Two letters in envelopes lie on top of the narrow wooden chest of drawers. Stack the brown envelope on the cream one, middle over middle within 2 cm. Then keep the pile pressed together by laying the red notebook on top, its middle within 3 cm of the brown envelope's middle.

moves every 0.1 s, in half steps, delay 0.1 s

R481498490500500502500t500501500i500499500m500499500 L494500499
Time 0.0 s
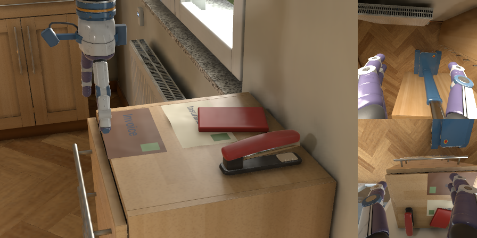C526 R466588450497600497473502596126t500425646i512574647m488574647e394509412 L448561622500600500527500404126t500575645i512426647m488426647e372465602

R486498493501504506500t500503501i500498501m500498501
R506500509502506500500t500511504i500492503m500492503
R533504529501510496500t500504501i500497501m500497501 L498498498
R554508547503512493500t500510503i500492502m500492502
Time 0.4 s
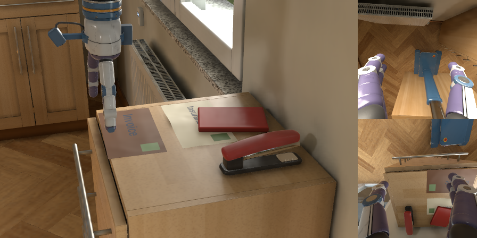C526 R468588452496600497475501597122t500431648i512570648m488570648e397502417 L448560622500600500527500404126t500575645i512426647m488426647e372465602

R570512558502514491500t500515503i500488503m500488503
R578514563502516491500t500495498i500504498m500504498
R578514565504516491500t500490496
R576514563506516488500
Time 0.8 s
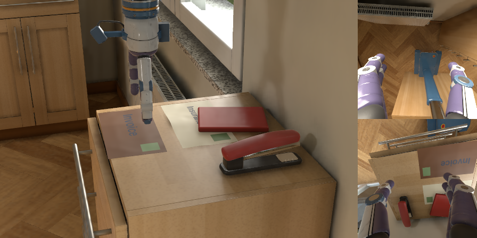C526 R485591465500600498486502599111t500437649i512565649m488565649e414486443 L448561623500600500527500404126t500575645i512426647m488426647e372465602

R576512563504516489500i500504498m500504498
R578512565504516489500
R576512567504514489500
R576512563504514491500
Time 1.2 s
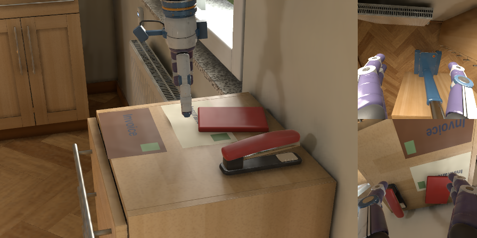C526 R503594479506600499497501600126t500428645i512571647m488571647e427488465 L448561622500600500527500404126t500575645i512426647m488426647e372465602

R575512561504516491500
R574514563504516491500
R554532558503514493500
R533554548502512498500
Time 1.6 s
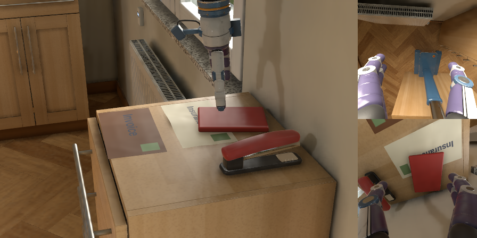C526 R520598492511599500508500600126t500428645i512571646m488571646e436500481 L448561622500600500527500404126t500575645i512426647m488426647e372465602

R513562532502508500500
R499552513
R485538499
hold
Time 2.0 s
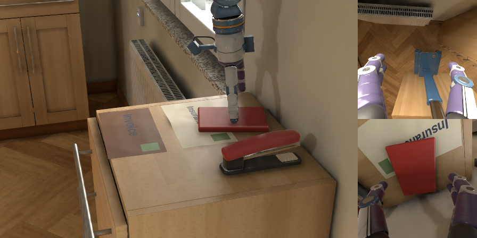C526 R527608498512599500512499599126t500428645i512571646m488571646e441514488 L448561623500600500527500404126t500575645i512426647m488426647e372465602

hold
hold
R464520494
hold
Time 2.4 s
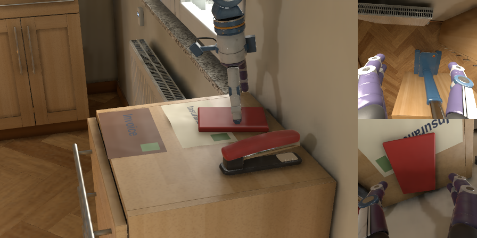C526 R528608499514599500512498599126t500428645i512571646m488571646e441515488 L448561622500600500527500404126t500575645i512426647m488426647e372465602

R462524494t500507500i500493500m500493500
R459532493t500513500i500488500m500488500
R456542494t500512500i500488500m500488500
R457548493t500509500i500489500m500489500
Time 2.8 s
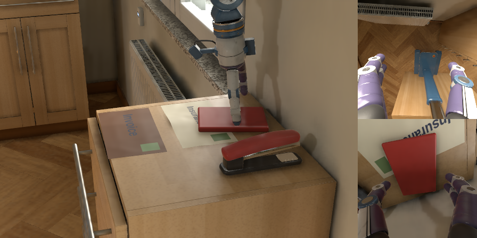C526 R527610498514599500512498599108t500437646i512562647m488562647e441515488 L448561622500600500527500404126t500575645i512426647m488426647e372465602

R462548494t500505500i500488500m500488500
R464538494t500504500i500489500m500489500
R464530494t500494500i500501500m500500499
R464526494t500500501i500499500m500499500
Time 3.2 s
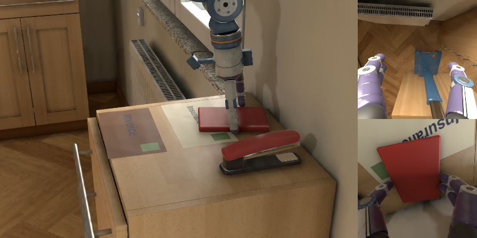C526 R527614498514599501512498599096t500440645i512553646m488553646e442518488 L448561622500600500527500404126t500575645i512426647m488426647e372465602

Rt500504502i500498501m500498501
Rt500510501i500492500m500491501
Ri500492500
Rt500509500i500492500m500491500
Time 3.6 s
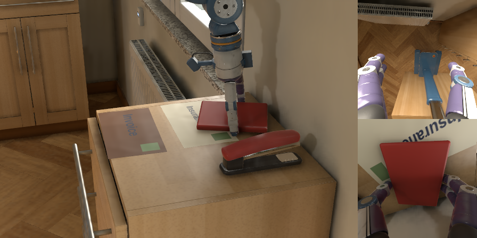C526 R526615498514599500512498599096t500440646i512552647m488553647e442518488 L448561622500600500527500404126t500575645i512426647m488426647e372465602

Rt500510500i500492500m500491500
Ri500491500m500491500
Rt500511501m500490500
R464512494
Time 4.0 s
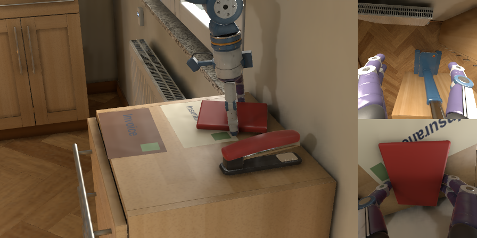C526 R526615498514599501512498599095t500439645i512551646m488552646e442518488 L448561622500600500527500404126t500575645i512426647m488426647e372465602

R464506494
R466496493
R466490493
R466488495
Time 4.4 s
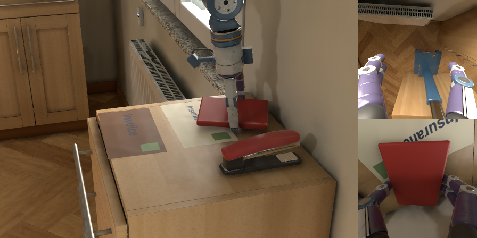C526 R527613498514599500512498599095t500439645i512551646m488552646e442517488 L448561622500600500527500404126t500575645i512426647m488426647e372465602

R464492496
R464502496
hold
hold
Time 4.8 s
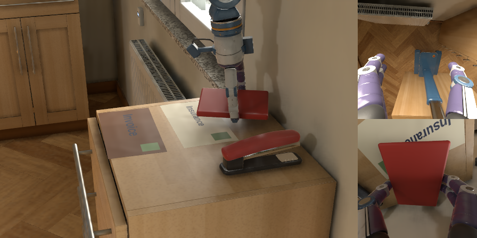C526 R526608498514599500512498599095t500439645i512551646m488552646e441514488 L448561622500600500527500404126t500575645i512426647m488426647e372465602

hold
hold
hold
R464514494
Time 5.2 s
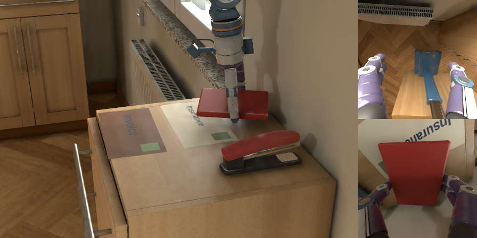C526 R526608498514599500512498599095t500439645i512551646m488552646e441514488 L448561622500600500527500404126t500575645i512426647m488426647e372465602

hold
hold
hold
hold
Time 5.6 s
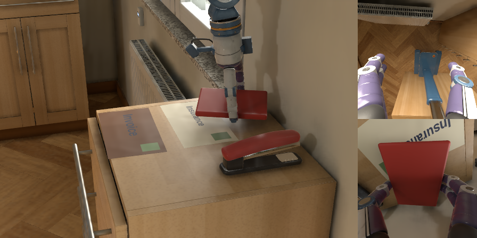C526 R526608498514599500512498599095t500439645i512551646m488552646e441513488 L448561622500600500527500404126t500575645i512426647m488426647e372465602

R470492496
R470468492499498504500
R465446473498494502500
R458444448498490502500
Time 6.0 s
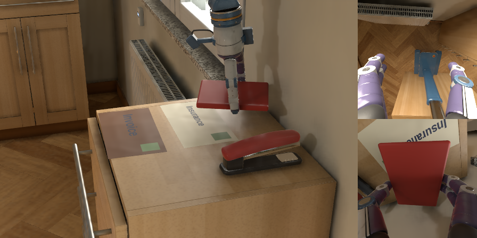C526 R526602498515599501511498599095t500439645i512551646m488552646e440510487 L448561622500600500527500404126t500575645i512426647m488426647e372465602

R452458423500486502500
R442488406498482502500
R440502397498480502500
R443500394498480502500
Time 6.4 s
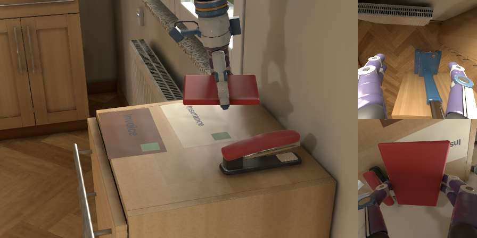C526 R517595482515599503499498600095t500439645i512551646m488552646e434497475 L448561622500600500527500404126t500575645i512426647m488426647e372465602

R446496397498480500500
R444496396496480501500
R443496394496480501500
R443496394497480503500
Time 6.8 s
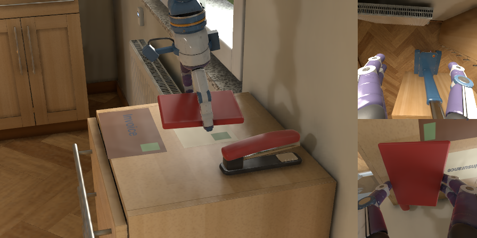C526 R507595463514599505483497599095t500439645i512551646m488552646e426493454 L448561622500600500527500404126t500575645i512426647m488426647e372465602

R444502396498480502500
R448510403498482502500
R457528426497488503500
R469544452497494503500
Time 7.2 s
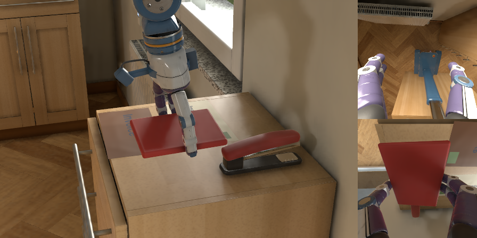C526 R497598444513599508468497595095t500439645i512551646m488552646e415498433 L448561622500600500527500404126t500575645i512426647m488426647e372465602

R480554474
R485556489
R487548495
R487532495
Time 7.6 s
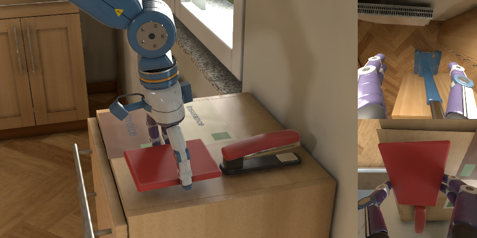C526 R496610441512599507467497594095t500439645i512551646m488552646e417504431 L448561622500600500527500404126t500575645i512426647m488426647e372465602

R486520493
R487510495
R488502494
hold
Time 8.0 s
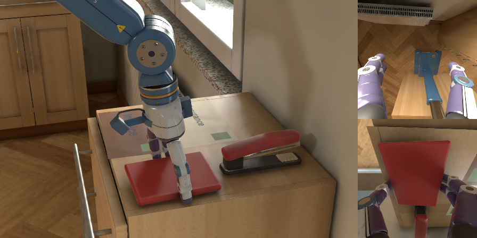C526 R496615440512599507467497594095t500439645i512551646m488552646e420506433 L448561622500600500527500404126t500575645i512426647m488426647e372465602

hold
R487494495
Rt500508501i500494500m500493500
Rt500503500i500498500m500498500
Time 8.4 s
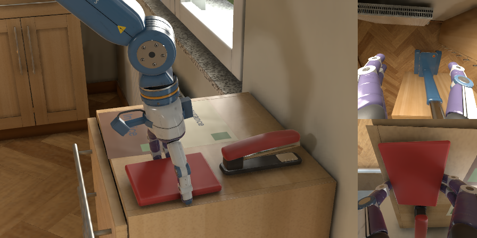C526 R496616440512599507467497594095t500439645i512551646m488552646e420507433 L448561622500600500527500404126t500575645i512426647m488426647e372465602

Rt500499500i500501500m500501500
Rt500497500i500503500m500503500
Rt500495500i500505500m500505500
Rt500485499i500518500m500518500
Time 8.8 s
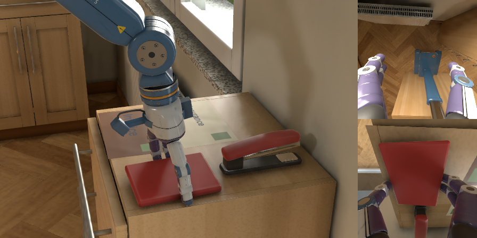C526 R496616440512599507467497594100t500436645i512553646m488554646e420507433 L448561622500600500527500404126t500575645i512426647m488426647e372465602

Rt500488500i500523499m500520500
Ri500516500m500515500
Rt500499501
Rt500501501
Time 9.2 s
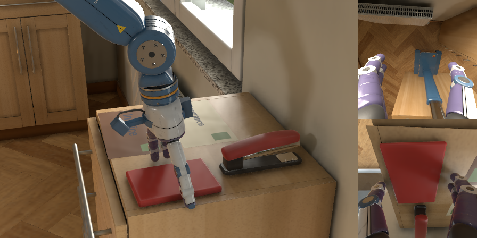C526 R496615440512599507467497594126t500423645i512575646m488574646e420507433 L448561622500600500527500404126t500575645i512426647m488426647e372465602

hold
hold
hold
R487492495
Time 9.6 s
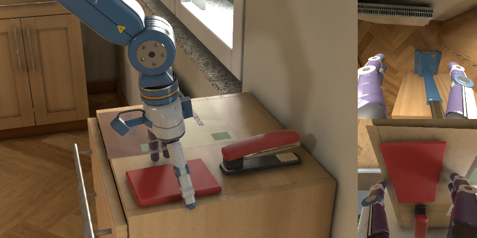C526 R496615440512599507467497594126t500424645i512574647m488574647e420507433 L448561622500600500527500404126t500575645i512426647m488426647e372465602

R487488495
R487470495
R487450495498500500500
R483428496498498498500
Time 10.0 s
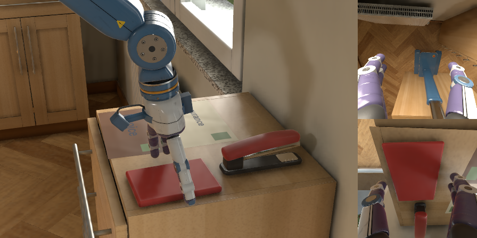C526 R496612441512599507467498594126t500424645i512574647m488574647e419506432 L448561622500600500527500404126t500575645i512426647m488426647e372465602

R478418501498494498500
R470428511496484499500
R462450523493474497500
R457474528493468497500
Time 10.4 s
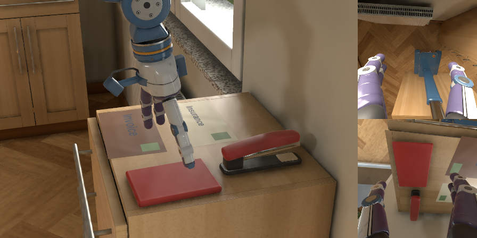C526 R494598443514599505458501591126t500424645i512574647m488574647e411500428 L448560622500600500527500404126t500575645i512426647m488426647e372465602

R457490528493464497500
R455500528493464495500
R455502528493466495500
R455502528493466495500
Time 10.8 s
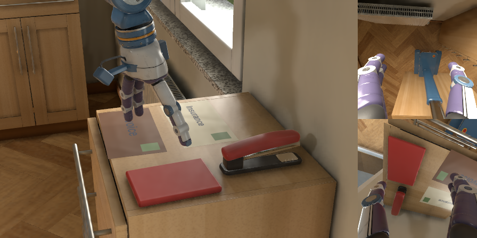C526 R488596451517598504437508577126t500424645i512574647m488574647e406499424 L448561622500600500527500404126t500575645i512426647m488426647e372465602

R455500528493464495500
R455502528493464495500
R455502527493466497500
R454502525493466497500
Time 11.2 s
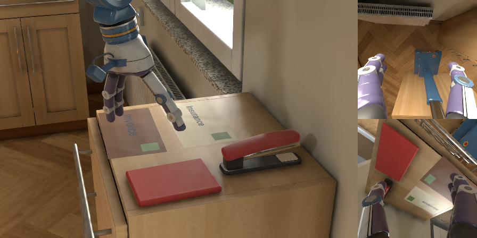C526 R483597459520598503420515558126t500425645i512574647m488574647e404499422 L448561622500600500527500404126t500575645i512426647m488426647e372465602

R455502527495464495500
R455502527495464495500
R456502524493466495500
R456502524493466495500
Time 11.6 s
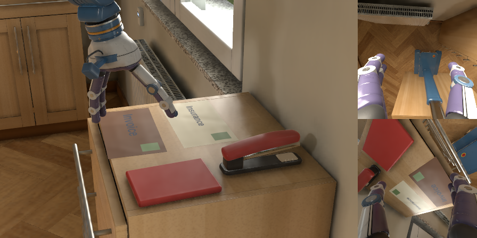C526 R477598466524597503409521534126t500425645i512574647m488574647e402500421 L448561622500600500527500404126t500575645i512426647m488426647e372465602

R456504524493466497500
R458504524493466497500
R458504524493466495500
R458504524493464495500
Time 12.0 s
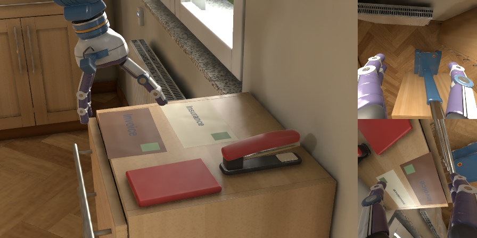C526 R471599474527596504404526509126t500425645i512574647m488574647e402497423 L448561622500600500527500404126t500575645i512426647m488426647e372465602

R460510523493466495500
R466524524493466495500
R472540523495470495500
R483558516497478497500
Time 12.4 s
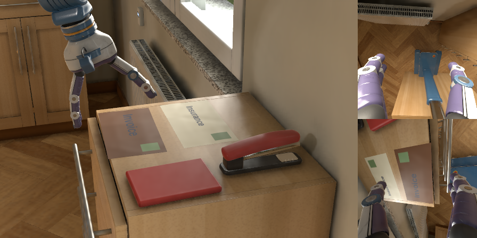C526 R466602481530595506406531483126t500425645i512574647m488574647e405492428 L448560622500600500527500404126t500575645i512426647m488426647e372465602

R493570508498488498500
R498560500
R498546498500498502500
R497524497
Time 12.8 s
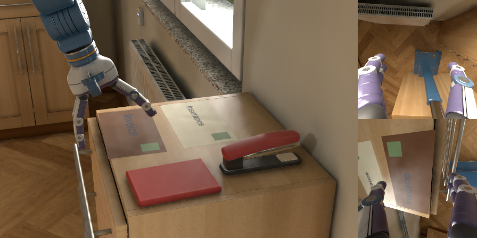C526 R466615484531595507408531475126t500425645i512574647m488574647e417491441 L448561622500600500527500404126t500575645i512426647m488426647e372465602

hold
hold
hold
hold
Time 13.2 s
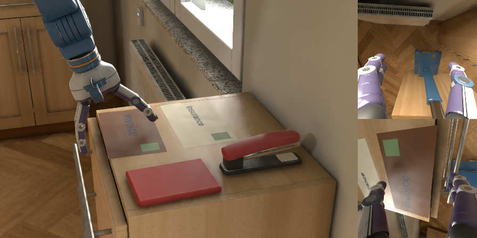C526 R467617485530595507408531475126t500425645i512574647m488574647e420492444 L448561622500600500527500404126t500575645i512426647m488426647e372465602

hold
R494500491
R495500489
hold
